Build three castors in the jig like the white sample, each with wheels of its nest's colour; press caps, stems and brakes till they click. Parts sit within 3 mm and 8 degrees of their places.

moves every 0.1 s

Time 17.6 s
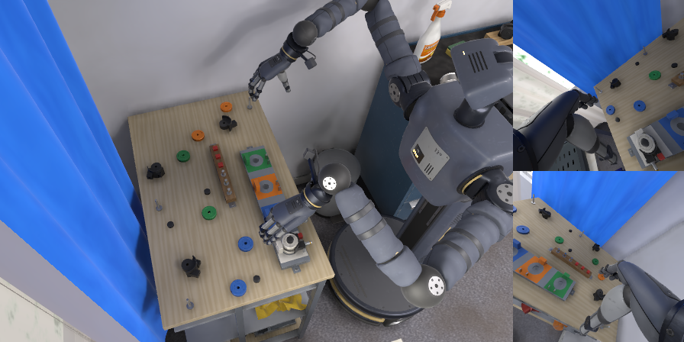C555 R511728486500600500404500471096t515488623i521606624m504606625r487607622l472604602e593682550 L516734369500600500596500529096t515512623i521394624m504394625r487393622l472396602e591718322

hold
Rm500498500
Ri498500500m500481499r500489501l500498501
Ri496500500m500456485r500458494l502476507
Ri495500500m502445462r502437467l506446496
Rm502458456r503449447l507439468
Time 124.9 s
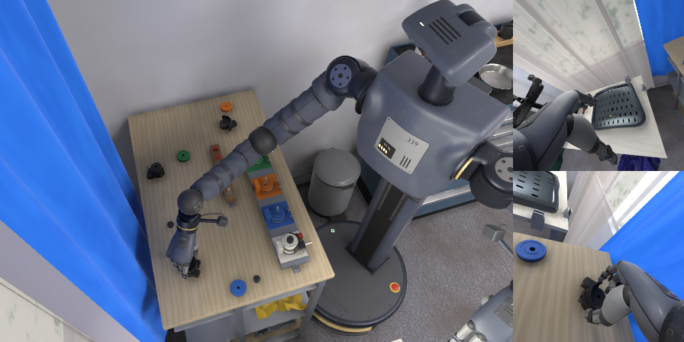C555 R447788365500600500469500405038t515511625i515586626m507543574r490541566l479539559e504742448 L598698294500600500576500565096t515512623i521394624m504394625r487393622l472396602e692680310

Rt500503500
Rt500503500
Rt500503500i500497500
Rt500503500
Rt500503500i500497500
Rt500499500i501500500
Rt501505499i501495499m500500499r500500499l500500499
Rt501511499i501489499m500500497r500500497l500500497
R501498500t501514498i501487499l501500497
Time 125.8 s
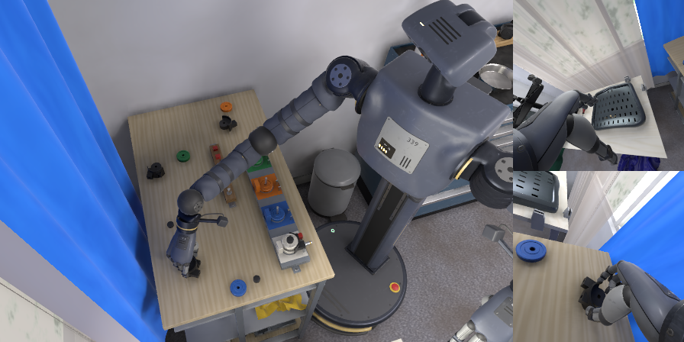C555 R447788365500600500469500405032t515515624i515582625m507543573r490541565l479539558e504742448 L598698294500600500576500565096t515512623i521394624m504394625r487393622l472396602e692680310

R504490502500499500500m500500497r500500497
R509481506500497500500t500515498i501485499m500500497r500500497l501501498
R522478515500494500500i501485498m500500497l501500498
R535479523500491500500m500500497r500500497l500500498e508509532
R542482528500489500500m500500497r500500497l500500498
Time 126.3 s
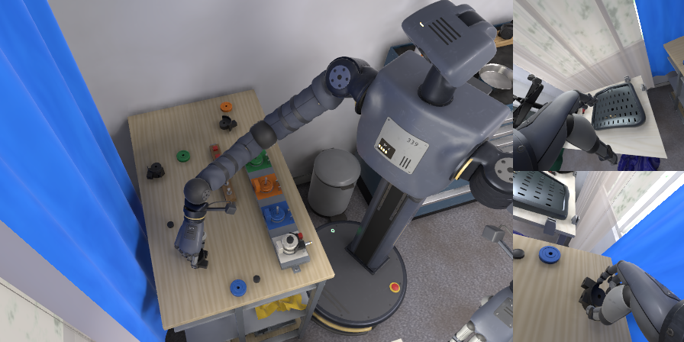C555 R456779370500600500477500403031t515516624i516581625m507543568r490541561l479539555e505744457 L598698294500600500576500565096t515512623i521394624m504394625r487393622l472396602e692680310

R545485529500488500500
R546488529500488499500t501515498m500500497r500501497l500501498
R546489529500488499500
R546489529501489499500
R546488529501489499500m500501499r499501498l500501499
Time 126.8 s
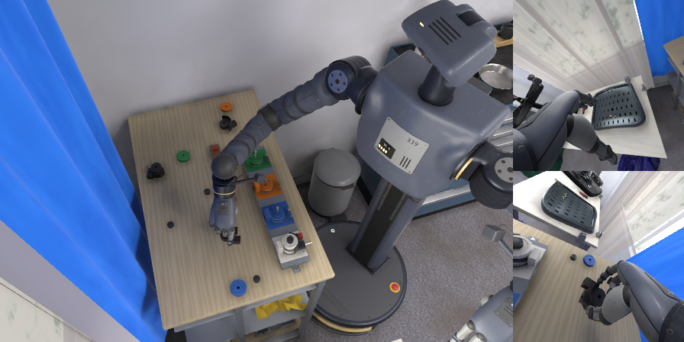C555 R480772386499600500498500400031t515516624i516581625m507543564r490541557l479540552e512745478 L598698294500600500576500565096t515512623i521394624m504394625r487393622l472396602e692680310

R546488530500489499500
R546489530500489499500e515493535
R547489529500489499500e515492533
R546490529500488499500e514489533
R544494528500488499500
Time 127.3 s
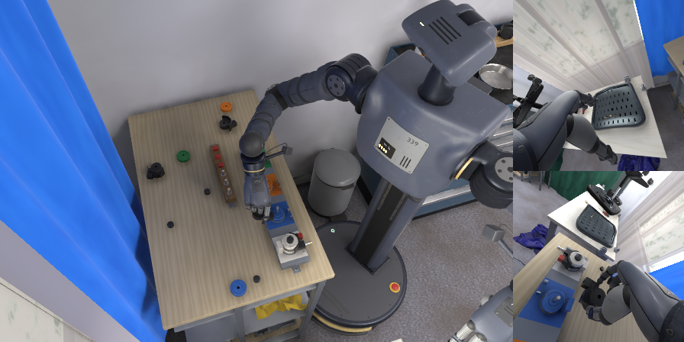C555 R505766401499600500518500402031t515516624i516581625m507544563r490542556l478541551e519741497 L598698294500600500576500565096t515512623i521394624m504394625r487393622l472396602e692680310

R539499525501490499500
R528506518501494499500
R516510511
R507508504
R502504501
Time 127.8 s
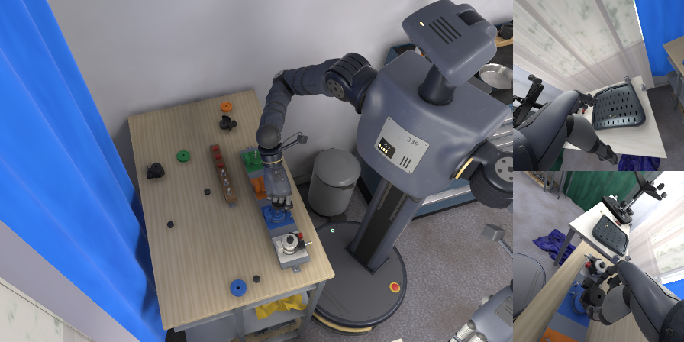C555 R518768410500600500527500404031t515516624i516581625m507544563r490542556l478541551e525737507 L599698294500600500576500565096t515512623i521394624m504394625r487393622l472396602e692680310

R500501500500499500500
R500500500
hold
hold
R500503501501502498500
R500507501501503497500
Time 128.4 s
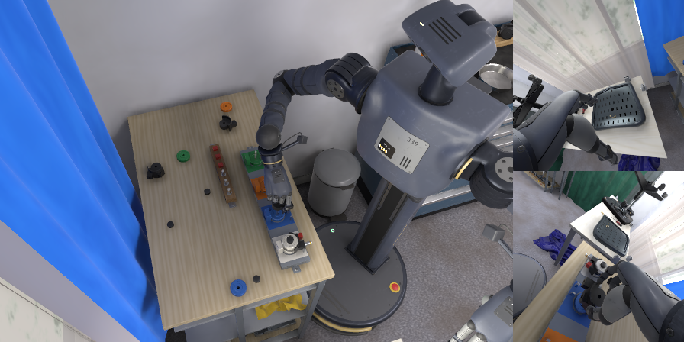C555 R518769410501600501527501404031t515516624i516581625m507544563r490542556l478541551e525737507 L598698294500600500576500565096t515512623i521394624m504394625r487393622l472396602e692680310

R500509501
R500509501t502515498m500501499r500501499
R500510501
R500512500
R500516500e508506499
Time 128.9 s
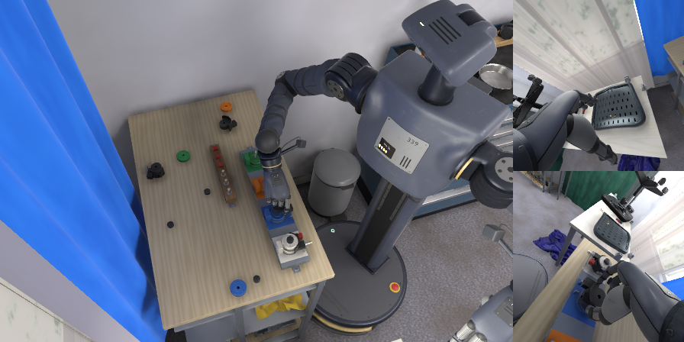C555 R518775410502600501526500403032t516516624i516581625m507545562r490543556l478541551e528738508 L598698294500600500576500565096t515512623i521394624m504394625r487393622l472396602e692680310

R500519500e510507499
R500517500
R500512500
R500506500
hold
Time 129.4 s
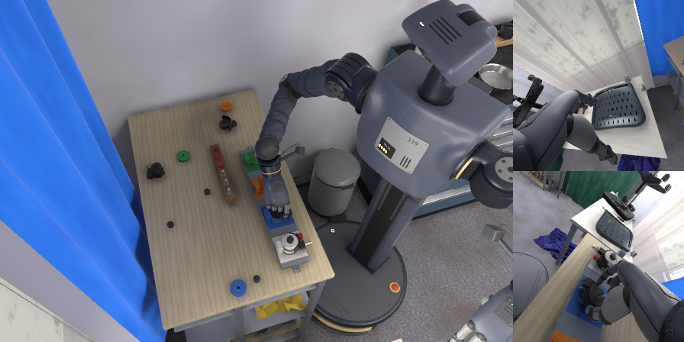C555 R518782410502600501526500403032t516516624i516581625m507545562r490543556l478541551e531741507 L598698294500600500576500565096t515512623i521394624m504394625r487393622l472396602e692680310

hold
Rt500512498i500489499
Rt500504500i500496500
Rt500499500i500501500
Rt500498500i500502500
Rt500497500i500503500
Rt500496500i500504500
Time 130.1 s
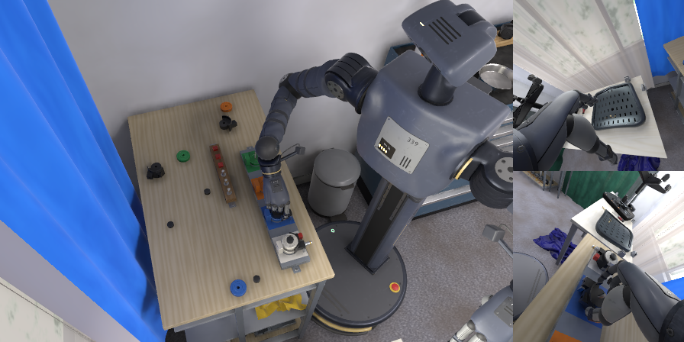C555 R518782410502600501526500403036t515513624i515583625m507545562r490543556l478541551e531741507 L598698294500600500576500565096t515512623i521394624m504394625r487393622l472396602e692680310

Rt500488500i500509500m500499505r500498504l500500503
Rt500490500i500507500m500498507r500499504l500499503
Rm500499508r500498507l501498506
Rm500500506
R500498501m500500505r500500504l500500503
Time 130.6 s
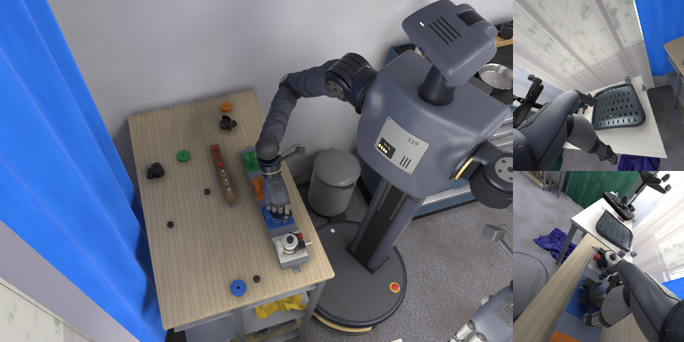C555 R518782410502600501526500403050t515502625i515591626m507544572r490540563l479539557e531741507 L598698294500600500576500565096t515512623i521394624m504394625r487393622l472396602e692680310

R499488503r500500502l500500502
R497478507500499501500r500500502l500500502
R490477522499497502500
R483481538499496503500r500500502e505465533
R479488548499496504500r500500501e518466535
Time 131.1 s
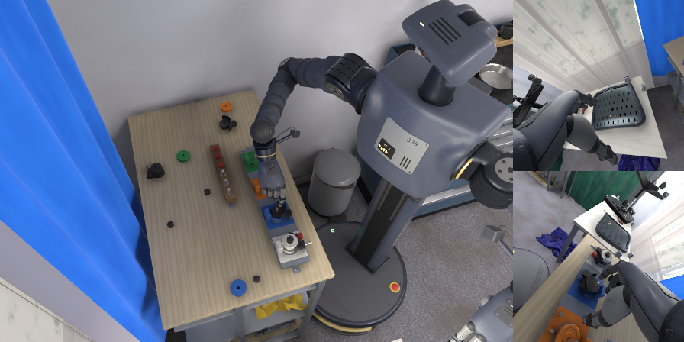C555 R514773419499600500529500404050t515502625i515591625m507543574r490540565l478539559e530731516 L598698294500600500576500565096t515512623i521394624m504394625r487393622l472396602e692680310

R478495551498495504500e528474530
R477500552498495504500e532483524
R476502552499496504500e532490517
R476503552500496504500
R476503553500496504500
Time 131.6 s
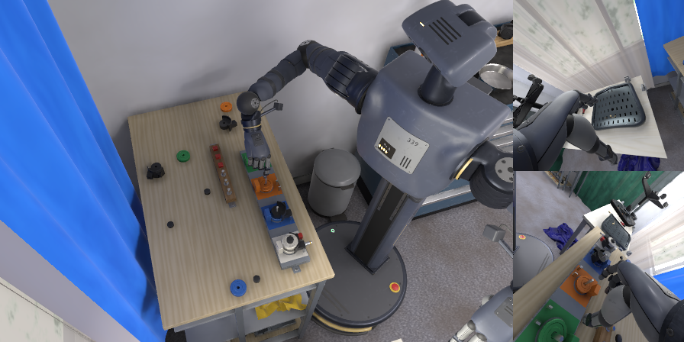C555 R500772449491600496537500407050t515502625i515591625m507543574r490540566l478539559e546722527 L598698294500600500576500565096t515512623i521394624m504394625r487393622l472396602e692680310

R476504553499496503500
R476503553499496503500e518509498
R476503553499496503500e513511496
R477503553499497503500e505503499
R477504553499496503500e499496502
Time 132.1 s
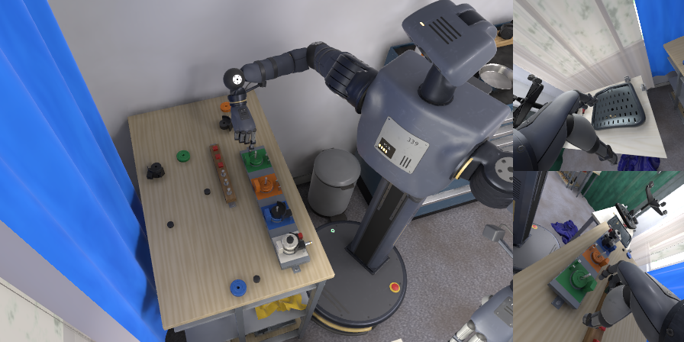C555 R489773474486599492543499410050t515502625i515591625m507543574r490540566l478539559e554724527 L598698294500600500576500565096t515512623i521394624m504394625r487393622l472396602e692680310

R477504553499496504500e494495502
R476503552499496504500e490494502
R477503552499496503500
R477504550499496504500
R479506546499496504500
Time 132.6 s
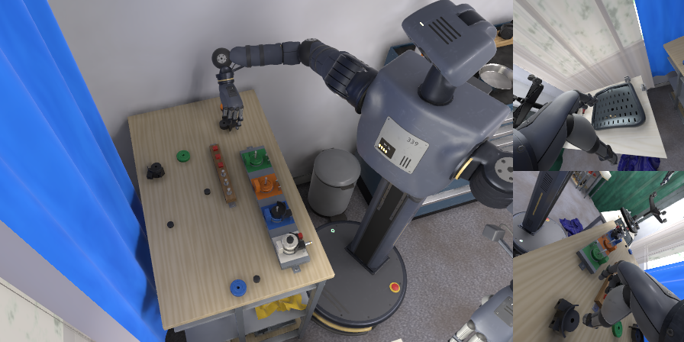C555 R475775504479597487550500414050t515502625i515591625m507543574r490540566l478539559e548721528 L598698294500600500576500565096t515512623i521394624m504394625r487393622l472396602e692680310

R485509535
R490510523
R495507511
R499502503500500500500
hold
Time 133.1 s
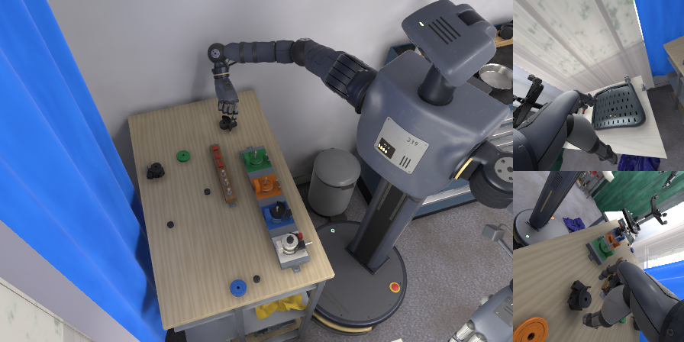C555 R472777512478597486552499415050t515502625i515591625m507543574r490540566l478539559e542720527 L598698294500600500576500565096t515512623i521394624m504394625r487393622l472396602e692680310

hold
R498508501501500500500
R497516502
R497518502500499500500
R498516501500499501500
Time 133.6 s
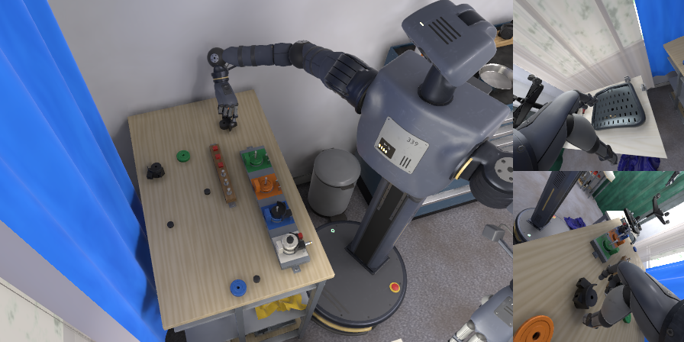C555 R471784513479597486553500415050t515502625i515591625m507543574r490540566l478539559e540721526 L598698294500600500576500565096t515512623i521394624m504394625r487393622l472396602e692680310

R499514500e497501498
R501513500
hold
R500503500
hold
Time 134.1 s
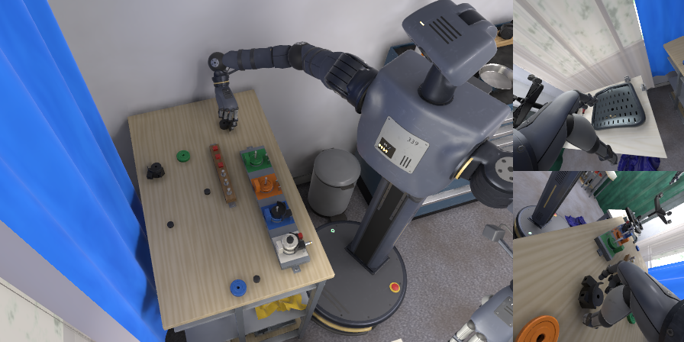C555 R471788513478597487553500415050t515502625i515591625m507543574r490540566l478539559e539722525 L598698294500600500576500565096t515512623i521394624m504394625r487393622l472396602e692680310

hold
Rt500504500i500496500
hold
Rt500504500i500495500
Rt500504500i500495500
Rt500504500i500495500
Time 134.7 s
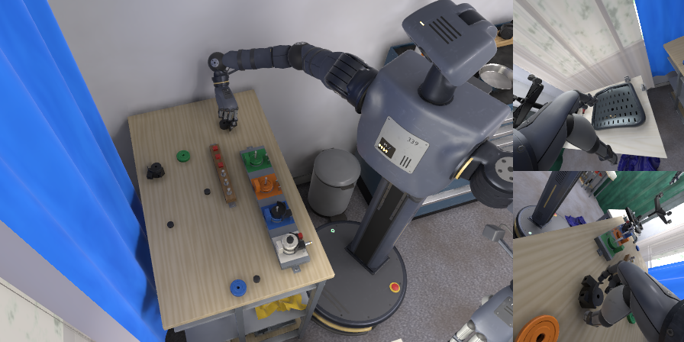C555 R471788513478597487553500415044t515506625i515587625m507543574r490540566l478539559e539722525 L598698294500600500576500565096t515512623i521394624m504394625r487393622l472396602e692680310

Rt500504500i500495500
Rt500504500i500495500
Rt500504500i500495500
Ri500495500
Rt500499500i500499500
Rt500504500i500495500r500500499
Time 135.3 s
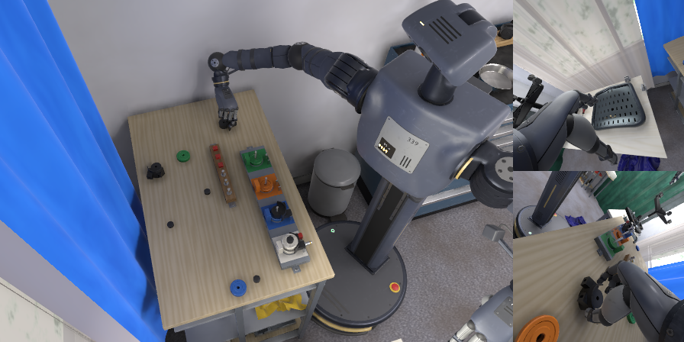C555 R471788513478597487553500415035t515511625i515579626m507543574r490540566l478539559e539722525 L598698294500600500576500565096t515512623i521394624m504394625r487393622l472396602e692680310

Rt500510499i501490499m500500497r500500497l501500498
R500498499t500515498i501486498
R502490497500501500500m500500497r500500497l501501497
R505481493500502500500t501516498i501484497m500500497r500500497
R513477482500503500500m500500497l501500498
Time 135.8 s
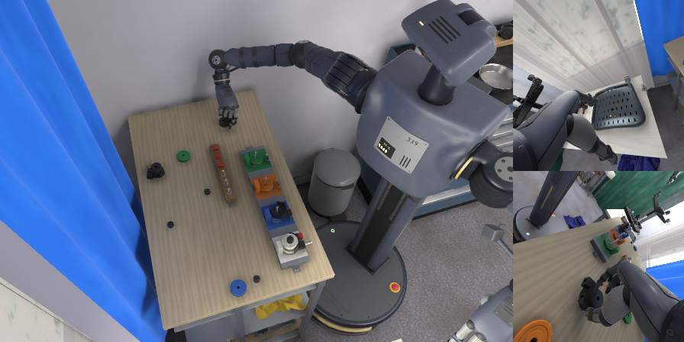C555 R472783511477597487551501414032t515513624i515577625m507543570r490540562l479540556e541721526 L598698294500600500576500565096t515512623i521394624m504394625r487393622l472396602e692680310

R521476470500505500500m500500497r500500497l500500498
R526478463500507500500m500500497l500500498
R528480460500507500500
R529482459499507500500m500500497r500501497l500501498e533515495
R528484459499506500500e530517492
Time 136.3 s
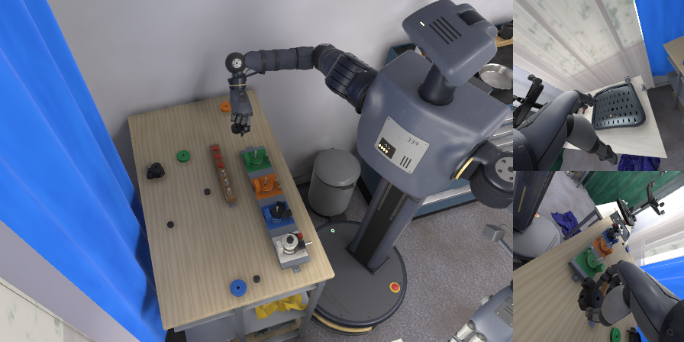C555 R486772491476597491540501408032t515513624i515577625m507544565r490541558l478541553e559725527 L599698294500600500576500565096t515512623i521394624m504394625r487393622l472396602e692680310

R528485459499506500500
R528485459500507499500m500501498r500501498l500501498
R527489460500507499500e523519485
R525495463499506500500e521522482
R518502474e516514487
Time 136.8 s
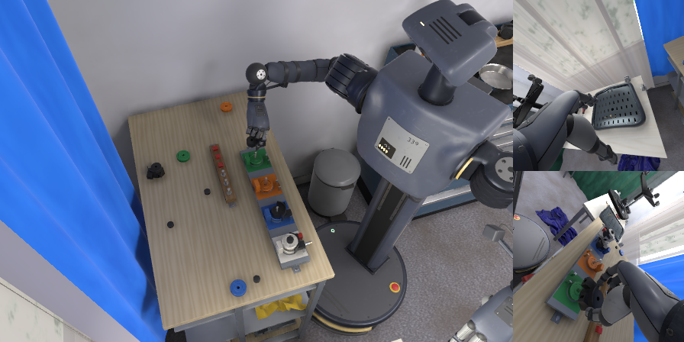C555 R500767470475597494529501404033t515513624i515577625m507544563r490542556l478542551e573734521 L599698294500600500576500565096t515512623i521394624m504394625r487393622l472396602e692680310

R510508486
R504507494
R501504498
hold
hold
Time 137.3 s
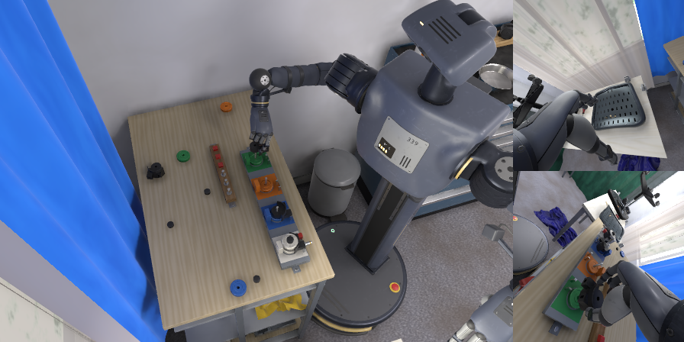C555 R502769468475597493529501404033t515513624i515577625m507544563r490542556l478542551e575735519 L598698294500600500576500565096t515512623i521394624m504394625r487393622l472396602e692680310

hold
R501505499500500499500
R502511499500499499500
R501512499500499499500
R501512499
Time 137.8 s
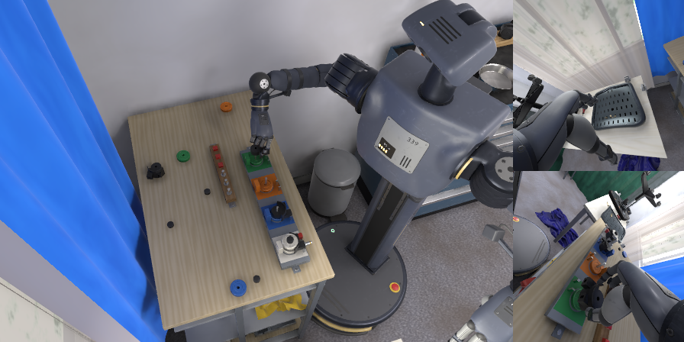C555 R502773467476597493530500405033t515513624i515577625m507544563r490542556l478542551e575736518 L598698294500600500576500565096t515512623i521394624m504394625r487393622l472396602e692680310

R500517500
R500522500
R500520500
R501515500
hold
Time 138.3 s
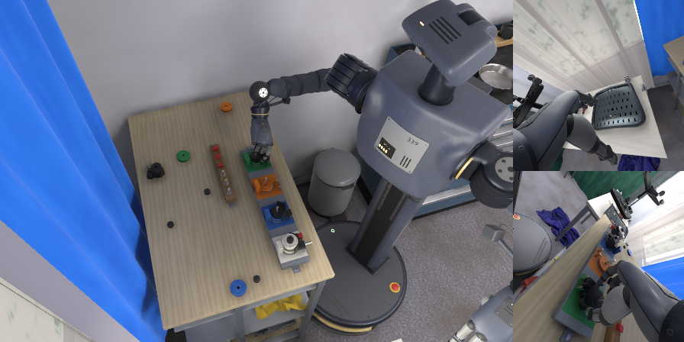C555 R502782467477597493530500405033t515513624i515577625m507544563r490542556l478542551e577738516 L598698294500600500576500565096t515512623i521394624m504394625r487393622l472396602e692680310

R500502500
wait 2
Rt500512499i502489499r500501500
Rt500504500i501496500
Rt500499500i500501500r500499500
Rt500498500i499502500r500499500
Rt500497500i499503500
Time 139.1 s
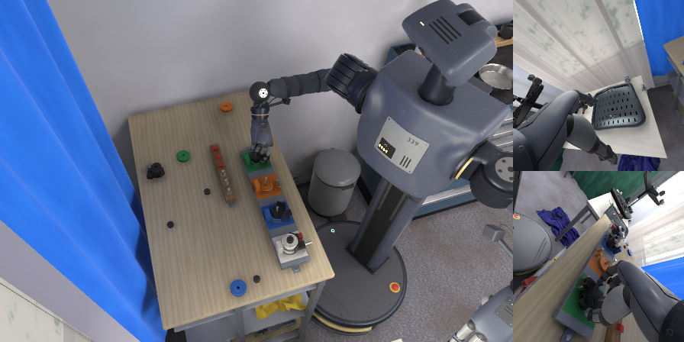C555 R502782467476597493530500405035t515511624i515578626m507544563r490542556l478542551e577738516 L598698294500600500576500565096t515512623i521394624m504394625r487393622l472396602e692680310

Rt500496500i500504500
Rt500490500i500512500m500499505r500499502l500498504
Rt500493500m500499506r500499506l500499503
Rm500500506r500499505l501498506
Rm500500506l501500503
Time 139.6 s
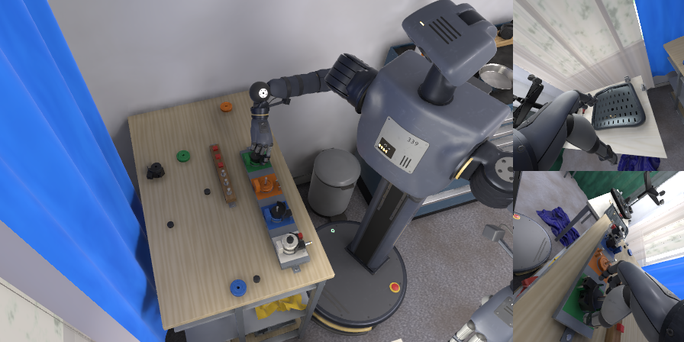C555 R502783467477597493530500405049t515503624i514590626m507543568r491540560l478541554e577738516 L598698294500600500576500565096t515512623i521394624m504394625r487393622l472396602e692680310

R500498500m500500505r499501504l500500503
R497491500500502500500i501500500r500500504l500500502
R493484499500505499500m500500502r500500504
R481483497500510499500
R471487496500513498500l500500501
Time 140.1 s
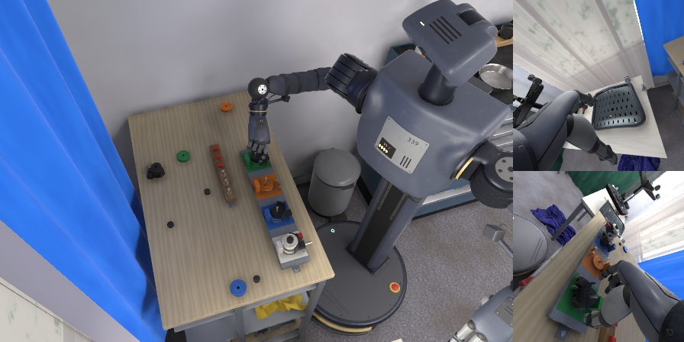C555 R499777466477597495522500403050t515502624i515591626m507543574r490540566l478540558e574738517 L599698294500600500576500565096t515512623i521394624m504394625r487393622l472396602e692680310

R471493496500516498500
R477497497500518498500
R479499497499519498500l501499501
R478499497499519498500
R474499496500519498500
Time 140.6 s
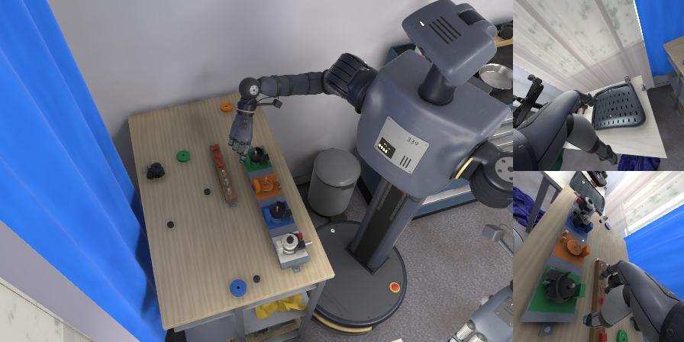C555 R485775465481598501490499401050t515502624i515591626m507543574r490540566l479539560e566742514 L599698294500600500576500565096t515512623i521394624m504394625r487393622l472396602e692680310

R470499496500519498500
R467499495499519498500
R466500495499519498500e477511487
R466500496500519498500
R466499496500519498500
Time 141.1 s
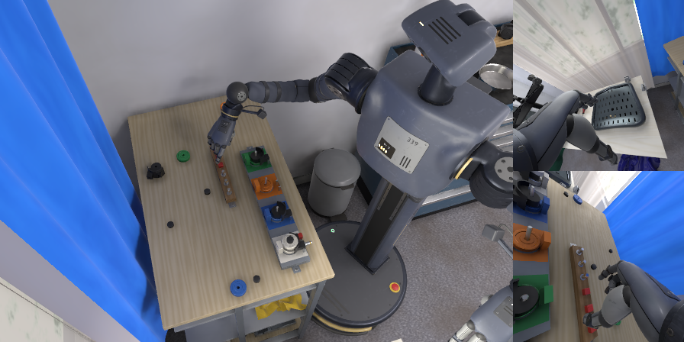C555 R470775463486599505459499409050t515502624i515591626m507543574r490540566l479539560e554747509 L598698294500600500576500565096t515512623i521394624m504394625r487393622l472396602e692680310

R466499495500519498500
R466500495499519498500
R466500496499519499500
R466499496498519500500
R466499496498519500500
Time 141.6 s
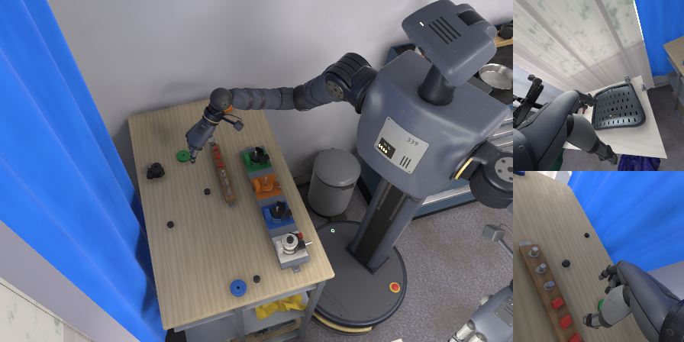C555 R450775461493599507427500431050t515502624i515591626m507543574r490540566l479539560e540749501 L598698294500600500576500565096t515512623i521394624m504394625r487393622l472396602e692680310

R467500495498519499500
R467500496498519499500
R466499496498519500500
R466499496498519500500
R468500496498519500500
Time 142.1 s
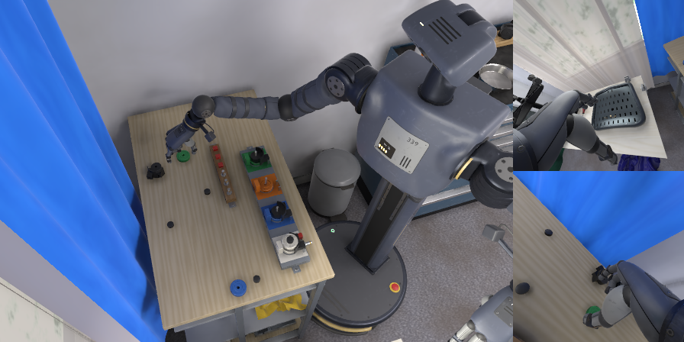C555 R432775458497600505408499461050t515502624i515591626m507543574r490540566l479539560e527750490 L598698294500600500576500565096t515512623i521394624m504394625r487393622l472396602e692680310

R471500497498519500500
R474500497498519500500
R478500497498519499500
R480501497498519499500
R478502497498516500500
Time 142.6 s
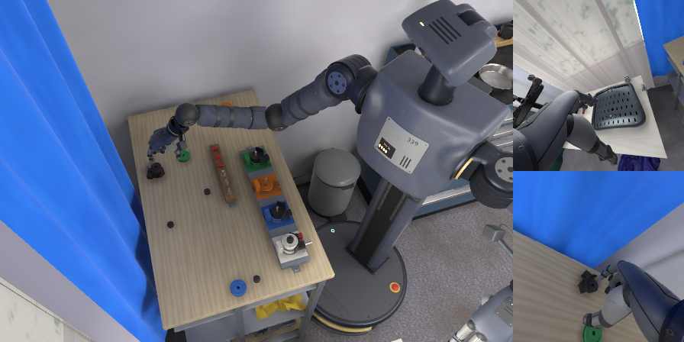C555 R418775457500600501400500496050t515502624i515591626m507543574r490540566l479539560e516749478 L598698294500600500576500565096t515512623i521394624m504394625r487393622l472396602e692680310

R476503497499512500500
R477505498500507500500
R481507498
R489505499
hold
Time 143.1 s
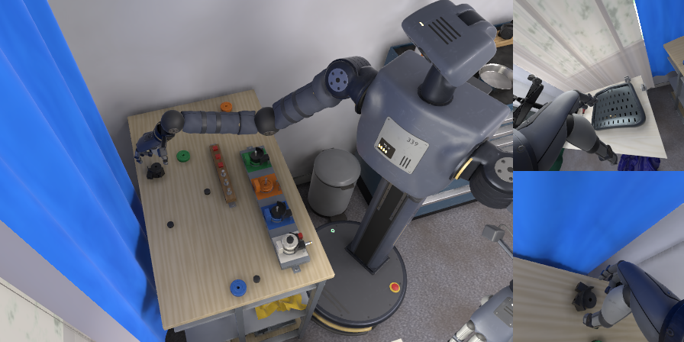C555 R408778455501600500400501507050t515502624i515591626m507543574r490540566l479539560e509745471 L598698294500600500576500565096t515512623i521394624m504394625r487393622l472396602e692680310

hold
hold
R500507500
R500515500499501500500
R500518500
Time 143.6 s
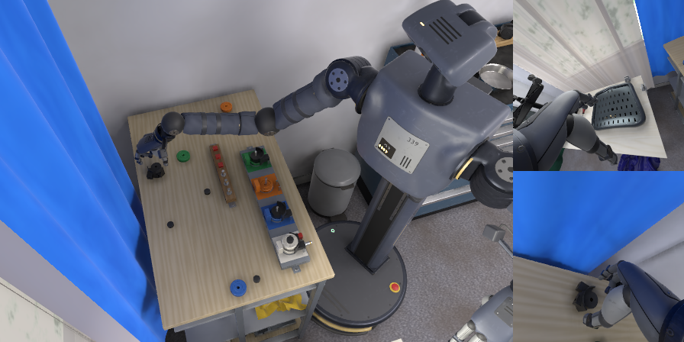C555 R408781456500600500400500508050t515502624i515591626m507543574r490540566l479539560e509746471 L598698294500600500576500565096t515512623i521394624m504394625r487393622l472396602e692680310

R500516500
R500515500
R500512500
R500507500
hold
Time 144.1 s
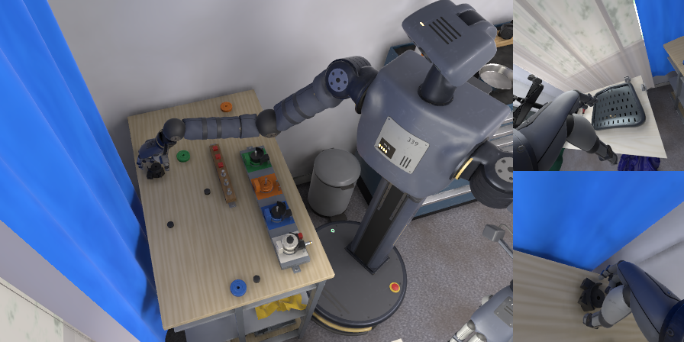C555 R408787456500600499400500508050t515502624i515591626m507543574r490540566l479539560e510747470 L598698294500600500576500565096t515512623i521394624m504394625r487393622l472396602e692680310

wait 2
Rt500505500i500496500
hold
Rt500505500i500496500
Rt500504500i500496500
Rt500504500i500496500
